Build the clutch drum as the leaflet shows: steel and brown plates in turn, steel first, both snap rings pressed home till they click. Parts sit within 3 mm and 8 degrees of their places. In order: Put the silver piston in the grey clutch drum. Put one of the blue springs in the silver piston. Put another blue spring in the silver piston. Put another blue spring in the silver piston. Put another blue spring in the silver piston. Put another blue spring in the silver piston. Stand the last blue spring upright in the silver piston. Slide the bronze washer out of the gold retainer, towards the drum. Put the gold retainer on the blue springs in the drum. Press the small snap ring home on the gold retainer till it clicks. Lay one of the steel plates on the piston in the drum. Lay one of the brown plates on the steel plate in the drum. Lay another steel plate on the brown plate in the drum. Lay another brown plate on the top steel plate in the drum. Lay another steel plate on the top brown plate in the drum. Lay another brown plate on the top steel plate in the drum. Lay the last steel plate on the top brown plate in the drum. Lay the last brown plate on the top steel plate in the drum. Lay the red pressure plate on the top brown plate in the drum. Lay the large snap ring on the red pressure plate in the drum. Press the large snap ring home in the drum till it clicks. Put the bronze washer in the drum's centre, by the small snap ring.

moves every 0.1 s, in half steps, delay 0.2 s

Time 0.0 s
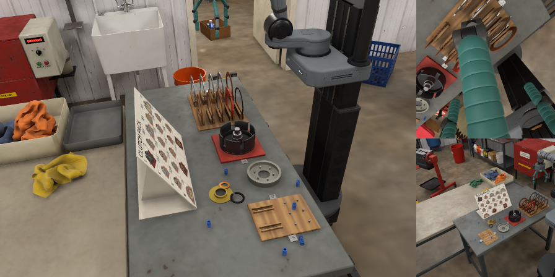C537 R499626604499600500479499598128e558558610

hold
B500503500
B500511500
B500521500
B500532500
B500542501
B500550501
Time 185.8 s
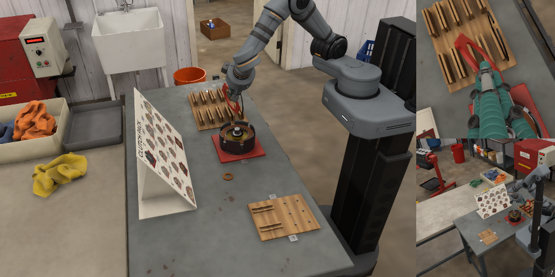C537 R517673550487575565585474547012e564577529

R507512408556452443500
R508514404554456439500
R510518396555462437500
R512522394552468441500
R511530410539478454500
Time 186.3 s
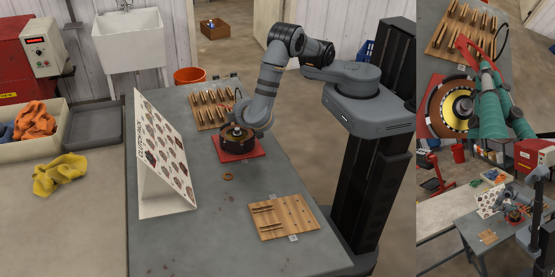C537 R519677524483542589528416545012e552595489

R508532436524488472500
R504522468510494488500
R502508490
R500500500
hold
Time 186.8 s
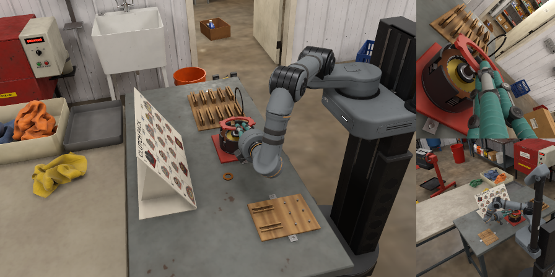C537 R521684506480523595496403523012e551616461

R500498500502500498500
R500498500504500499500
hold
hold
R500512500
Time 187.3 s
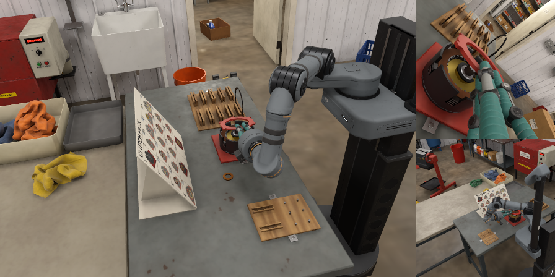C537 R521684506480523595495403523012e551616461

R502526498504498501500e503536496
R502528498506498501500e503538494
R500522500
R500520500
R500518500
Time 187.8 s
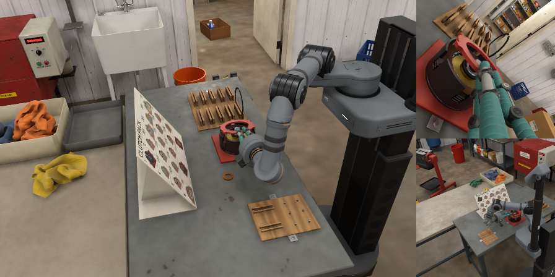C537 R521689506479521595495402520012e551621460

R500510500
hold
R502500500
hold
R500500500502500500519
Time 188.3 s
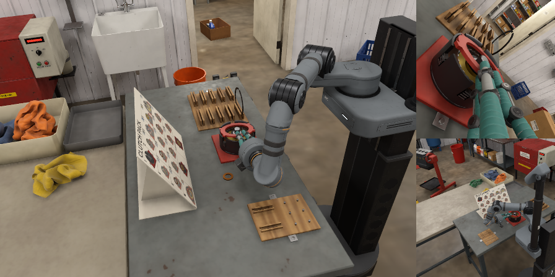C537 R521693506479521595495402521012e550625459

hold
hold
R500498500500500500500
hold
hold
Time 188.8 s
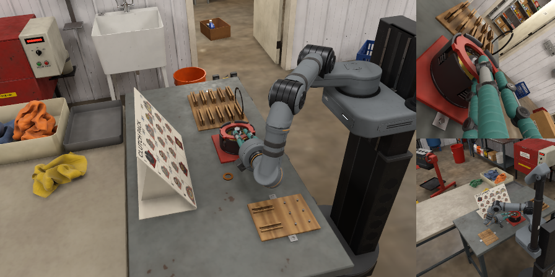C537 R521693506479521595495402520032e550625459

R500500498
R502500488
R506500477
R509498465
R509490465498500502500
R507464483492502511500
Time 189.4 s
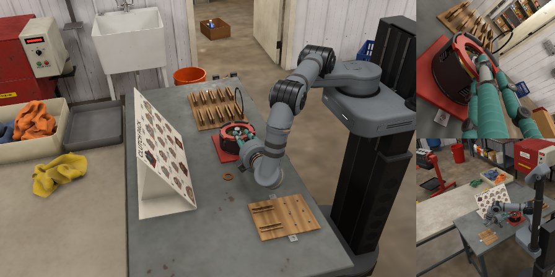C537 R521693503479521595495402520031e552626456

R506438511481506523500
R508438556466514538500
R507454593456522551500
R508470607449530555500
R509482603446536557497
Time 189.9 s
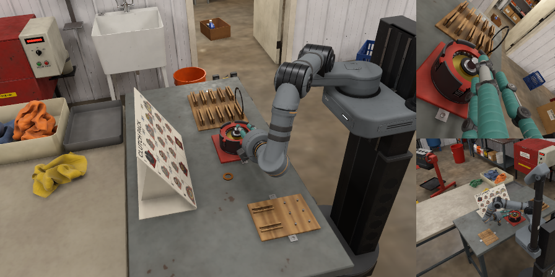C537 R523682504479532592513407535031e554610465

R508488599447544555500
R508492599450548552500e537432649
R507496601450552548500e545442649
R507496605449556545500
R506496609452556538500
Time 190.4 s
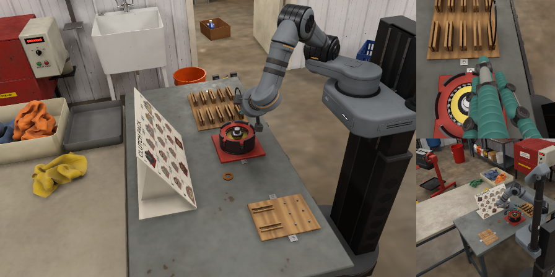C537 R525677532483564575569453555028e562585506

R506496607460552531500
R505498593472538521500
R503498572484522511500
R501500539
R499500514
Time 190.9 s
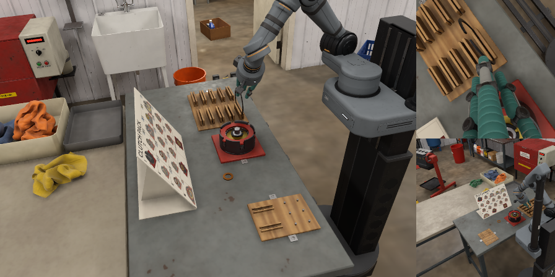C537 R527676560488585551597498525028e575573540

hold
hold
R499514508
R497530516
R496538520
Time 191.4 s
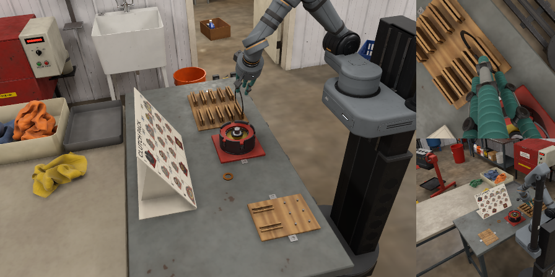C537 R527676566489586549598500521028e576572544

R496536520
R497528516
R496518511
R499508506
R500502502
